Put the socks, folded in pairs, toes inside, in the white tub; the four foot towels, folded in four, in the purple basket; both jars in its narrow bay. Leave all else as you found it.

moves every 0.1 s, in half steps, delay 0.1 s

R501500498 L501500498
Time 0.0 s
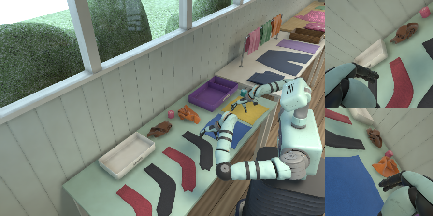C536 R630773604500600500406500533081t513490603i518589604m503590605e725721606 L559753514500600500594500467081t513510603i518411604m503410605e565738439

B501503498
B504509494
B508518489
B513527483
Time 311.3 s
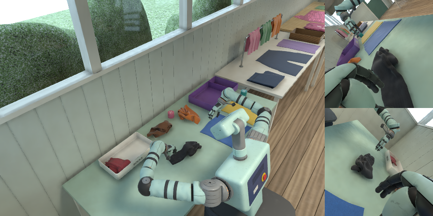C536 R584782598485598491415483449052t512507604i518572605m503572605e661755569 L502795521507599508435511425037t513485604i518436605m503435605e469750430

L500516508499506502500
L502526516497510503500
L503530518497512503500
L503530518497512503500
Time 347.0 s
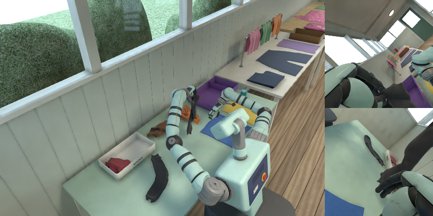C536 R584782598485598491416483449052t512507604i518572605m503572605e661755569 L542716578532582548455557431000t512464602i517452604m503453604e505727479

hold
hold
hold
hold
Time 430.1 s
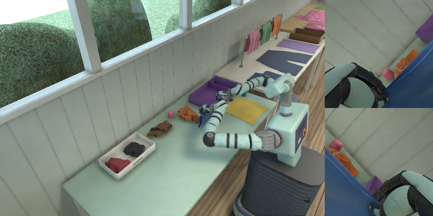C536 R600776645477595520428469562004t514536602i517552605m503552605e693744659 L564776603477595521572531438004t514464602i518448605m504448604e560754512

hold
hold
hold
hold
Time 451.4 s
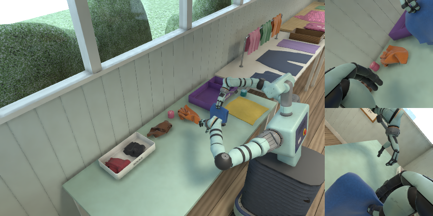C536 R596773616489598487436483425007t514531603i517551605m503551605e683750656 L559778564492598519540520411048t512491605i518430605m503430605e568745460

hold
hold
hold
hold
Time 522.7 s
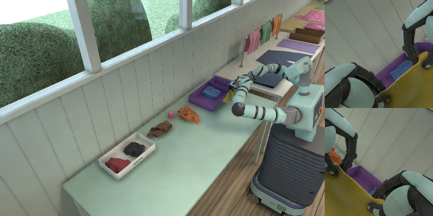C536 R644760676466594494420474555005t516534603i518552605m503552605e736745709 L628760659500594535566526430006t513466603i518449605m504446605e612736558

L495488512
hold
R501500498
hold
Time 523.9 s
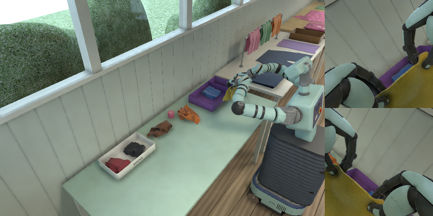C536 R643758679464593495421472554005t516534603i518551605m503552605e736745709 L626758662500593536566527430006t513466603i518449605m504446605e613735561

B501499500
hold
B502498500
B503498500
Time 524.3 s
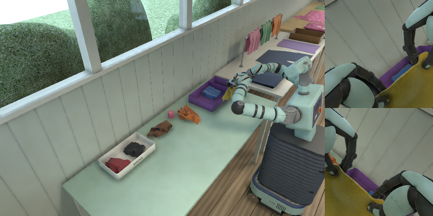C536 R642758680464593495421472554005t516534603i518551605m503552605e736745710 L626758662500593536566527430006t513466603i518449605m504446605e613735562

B503497500
B503497500
B504496500
B505496500
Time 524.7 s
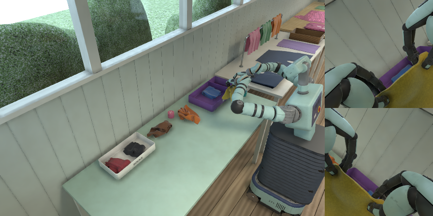C536 R642758682464593495421472554005t516534603i518551605m503552605e736745712 L626758665500593536566527430006t513466603i518449605m504446605e613735564

B505495501
B505495500
B506495500
B507494500
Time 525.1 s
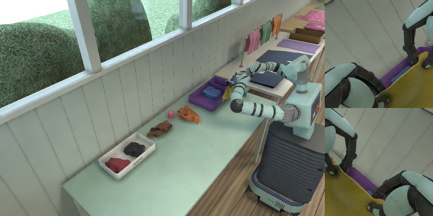C536 R642758686464593495421472554005t516534603i518551605m503552605e736745715 L626758668500593536566527430006t513466603i518449605m504446605e612735567

B507493500
B507493500
B507493501
B508493501
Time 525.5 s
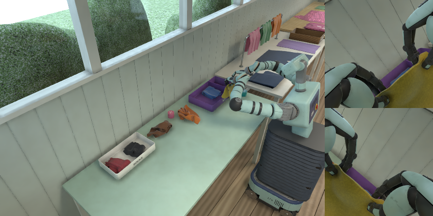C536 R641758690464593495421472554005t516534603i518551605m503552605e735745719 L625758672500593536566527430006t513466603i518449605m504446605e612735571

B508493500
B507493500
B507493500
B508493500
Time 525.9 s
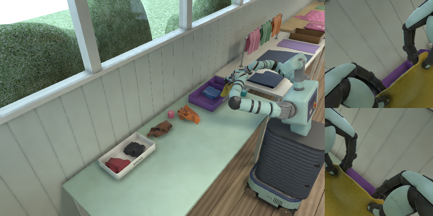C536 R641758694464593495421472554005t516534603i518551605m503552605e734745724 L625758676500593536566527430006t513466603i518449605m504446605e611735576

B508493500
B507493500
B507494500
B507494501
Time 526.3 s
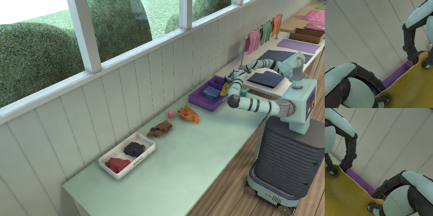C536 R640758699464593495421472554005t516534603i518551605m503552605e734745728 L624758681500593536566527430006t513466603i518449605m504446605e611735580

B507494501
B506494500
B505495500
B505496500
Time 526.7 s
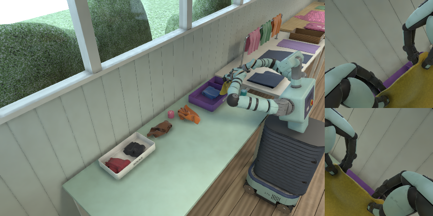C536 R639758703464593495421472554005t516534603i518551605m503552605e733745732 L623758685500593536566527430006t513466603i518449605m504446605e610735584

B505496500
B504496500
B503496500
B503497500
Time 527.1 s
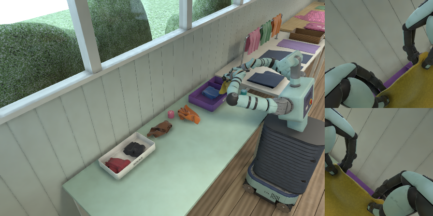C536 R639758705464593495421472554005t516534603i518551605m503552605e733745735 L623758687500593536566527430006t513466603i518449605m504446605e610735587

B503498500
hold
hold
hold
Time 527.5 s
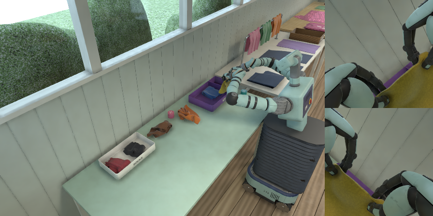C536 R639758706464593495421472554005t516534603i518551605m503552605e733745737 L623758689500593536566527430006t513466603i518449605m504446605e610735588

hold
hold
hold
hold
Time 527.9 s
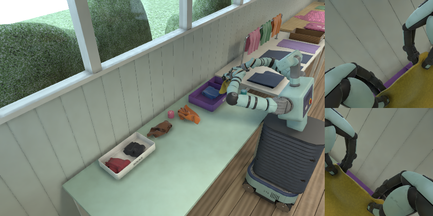C536 R639758706464593495421472554005t516534603i518551605m503552605e733745736 L623758688500593536566527430006t513466603i518449605m504446605e610735588

hold
hold
hold
hold
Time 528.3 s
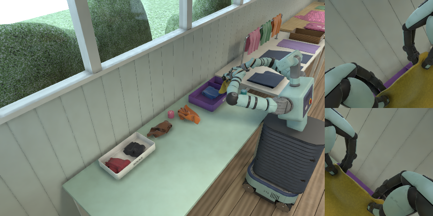C536 R639758706464593495421472554005t516534603i518551605m503552605e733745736 L623758688500593536566527430006t513466603i518449605m504446605e610735588

hold
hold
hold
hold
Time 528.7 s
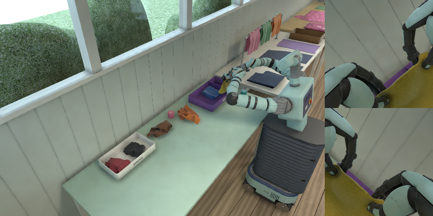C536 R639758706464593495421472554005t516534603i518551605m503552605e733745736 L623758688500593536566527430006t513466603i518449605m504446605e610735588

hold
hold
hold
hold
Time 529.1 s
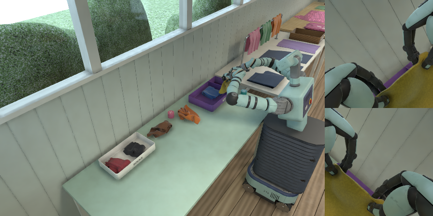C536 R639758706464593495421472554005t516534603i518551605m503552605e733745736 L623758688500593536566527430006t513466603i518449605m504446605e610735588

hold
hold
hold
hold
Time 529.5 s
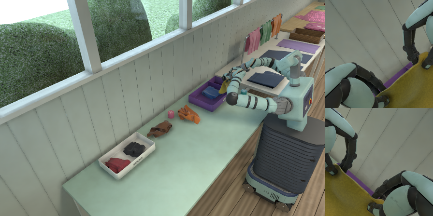C536 R639758706464593495421472554005t516534603i518551605m503552605e733745736 L623758688500593536566527430006t513466603i518449605m504446605e610735588

hold
hold
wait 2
R484498519503500503500 L484498519503500503500
R469496539504500507500 L469496539506500507500
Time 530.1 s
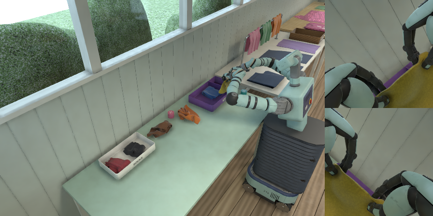C536 R639758706464593495421472554005t516534603i518551605m503552605e733745736 L623758688500593536566527430006t513466603i518449605m504446605e610735588

R465498546504500507500 L462498545508500506500
R465498546506500509500 L462498545508500506500
R464496545506500509500 L464496543508500508500
R466496542506500509500 L465496540508500508500
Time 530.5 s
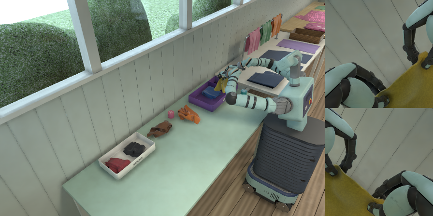C536 R631757716460591498422467553005t516534603i518551605m503552605e731748736 L615757698496592540565533431006t513466603i518449605m504446605e610738594

R465498540506500509500 L465498538508500508500
R463500541506502509500 L463500539508500508500i499511496
R465500538506502509500 L463500539508498508500
R464500536507500511500 L462500535508498508500
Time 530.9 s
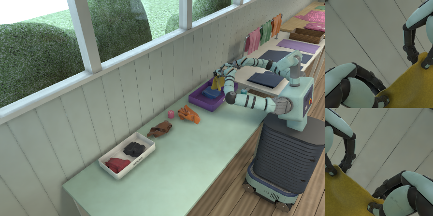C536 R622757726455589501424461552005t516534603i518552605m503552605e728750734 L607757708491589544563540433006t514466603i518449605m504446605e612741600

R462500535507500511500 L462500535508500508500
R462500537507500511500 L460502535510500508500
R460502537507500511500 L458502536510500508500e511506528
R458502538507500511500 L458502536509500510500
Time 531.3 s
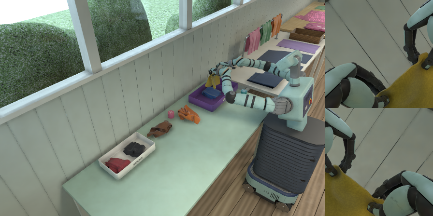C536 R613757734449586505427454550005t516534603i518552605m503552605e723752732 L597757716487586549561546436006t514466603i518449605m504446605e614744606

R458502538507500511500 L458502536511500510500
R458504538509502512500 L458506536511498510500
R460506535509502512500 L460508535509498510500
R463506532507500511500 L461506533508500508500
